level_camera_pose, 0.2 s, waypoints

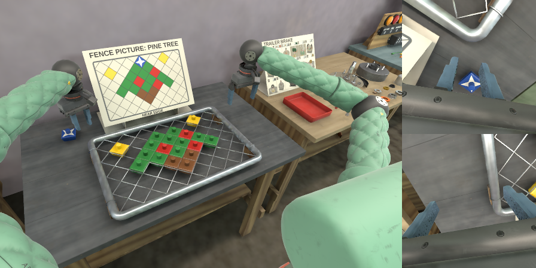R 214 560 898, 0 100 0, -88 0 -47, 110. L -405 604 724, 1 100 -1, -63 0 -77, 36. Base. Camera 710, 5 65 76, 100 -7 0
R554640475500600500412500453110 L399651431501600499437500423036 B500500500

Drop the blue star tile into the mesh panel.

R554640474500600500412500452110 L378654439500600500454500411036
